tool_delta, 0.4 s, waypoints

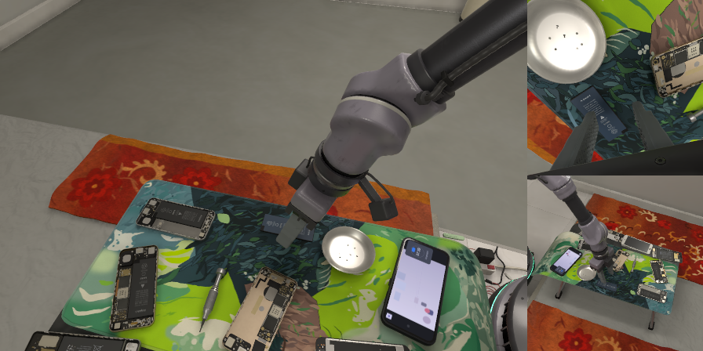R 51 477 303, -27 96 6, -55 -11 -83, 46. Camera 941, 0 75 66, 100 0 0

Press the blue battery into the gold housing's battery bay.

R491478502501492461500
